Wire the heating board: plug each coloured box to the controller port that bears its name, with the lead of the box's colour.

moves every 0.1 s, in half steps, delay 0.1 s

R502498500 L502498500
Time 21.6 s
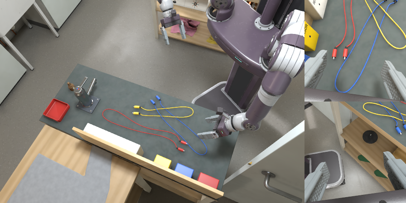C563 R508749460522569431413483454094e509642497 L534761340428568513546532583094e590657356

B502496504
R502498502 B506486514
B513472528
B519460541
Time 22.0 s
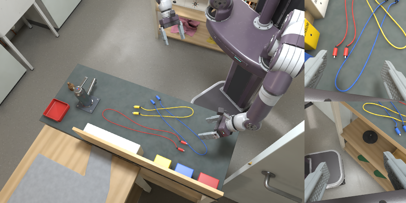C563 R506749459524569432414483452094e506642497 L535761340428568511543532584094e589657357

B524451549
B527447554
L498500500 B527448554
B524452550
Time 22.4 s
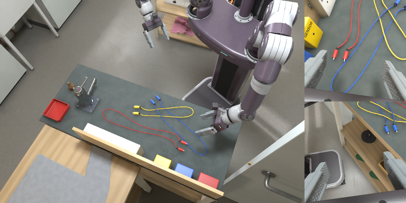C563 R484749458534569436422483440094e482642495 L530760344427569500531532589094e583657367

B520459542
B514471530
B508484517
hold
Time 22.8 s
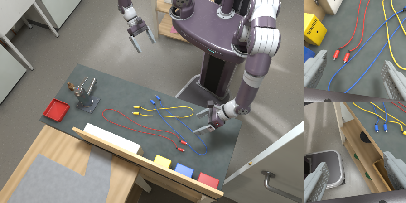C563 R469749453541569440429483432094e461641489 L527761345428569492521532592094e577657375

hold
hold
hold
hold
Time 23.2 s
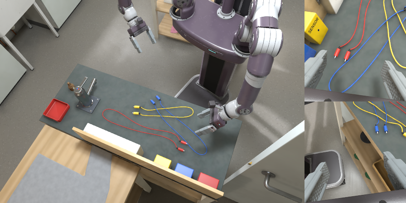C563 R470749452541569441429483432094e460641488 L528761344427568492520532592094e577657375

hold
hold
hold
R505498497500500500460
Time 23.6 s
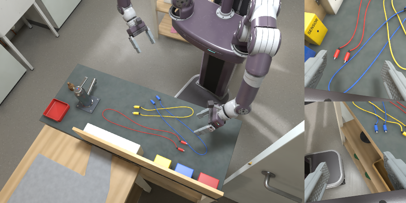C563 R469749453541569440429483432094e460642488 L527761344428568492521532592094e577657375

R510502481502498500460 L505494505502494500500
R515506460502498500460 L506490509506486499500
R525510437502498500500 L512484510510476498500
R533512419504496499500 L516480509512470497500
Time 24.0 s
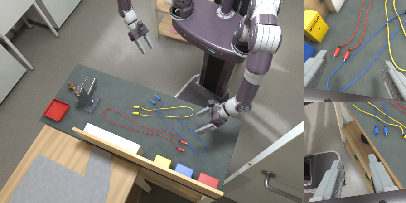C563 R471750447542570442430484431045e460642484 L528759345429569489514530594094e577656377

R539514409504496499500 L520478506512468497500
R538514403504498499500 L523476501514468499500
R537516401502498500500 L524474497514466499500
R539516401502496500500 L523472493515466501500
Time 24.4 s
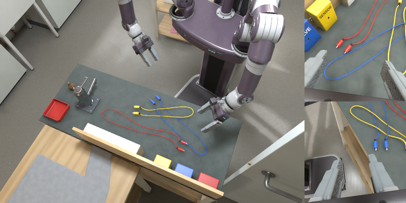C563 R479754427545571446432488428045e462644466 L532755346434572479492520598094e578650383

R538516403502496500500 L523474493515466501500
R537516401502498500500 L523474491515466501500
R537516399502498500500 L522474489513466501500
R537516399502498500500 L520476487513466503500
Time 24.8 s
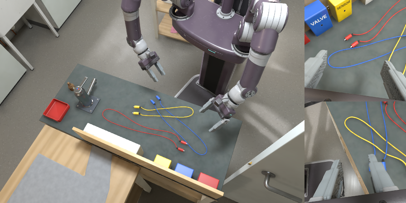C563 R487758406547572449434490426045e469648448 L537749344440574471467510594094e579644388

R535518402502498500500 L518480488511470504500
R535518402502498498500 L514482491509474504500
R535516400502498500500 L509488494507480503500
R537516399502498500500 L505494497504488501500
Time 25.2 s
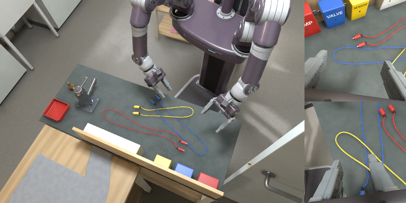C563 R495762385549573452436493424045e478654434 L541745341445575464447502585094e580640392

R535518402502498500500 L502496500502494502500
R535520400502496500500
R535520400502496500500
R535520400502498500500 L500498502
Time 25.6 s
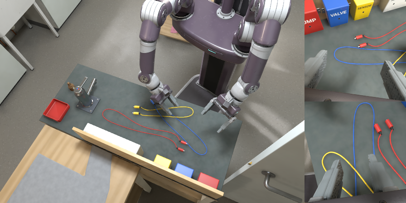C563 R503766364551574456438496421045e486663424 L541745341446575463444500583094e580639392

R535522402502498500500
R536524404
R532522413500498500500
R524522427500498500500
